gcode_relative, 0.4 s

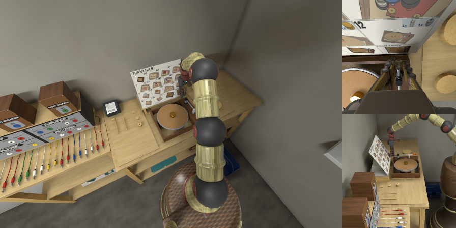R 723 -256 131, -1 1 -100, 5 -100 -1, 21. Base. Camera 49 158 900, 54 -24 -81, -41 -91 0

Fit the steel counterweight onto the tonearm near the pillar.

G91 G1 X-2.1 Y1.0 Z2.3 A0.0 B0.0 C0.0 S11.5
